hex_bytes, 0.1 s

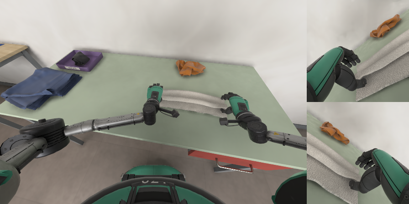R 382 452 328, 8 82 56, 14 -57 81, 48, tips 15 15 124, 21 78 125, 4 78 125, -12 78 121, -27 80 110. L 33 451 391, 9 82 56, -15 57 -81, 48, tips 15 -15 124, 21 -78 126, 4 -78 125, -12 -78 121, -28 -80 109. Base. Head 0 46. Camera 1288, 0 80 60, 100 0 0

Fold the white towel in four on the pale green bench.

7FB7F37EE8008008007C48008008008008008008008008008008008008008008007F880C7EF8008008008367FF7EF7FF800800800800800800800800800800800800800800800800800
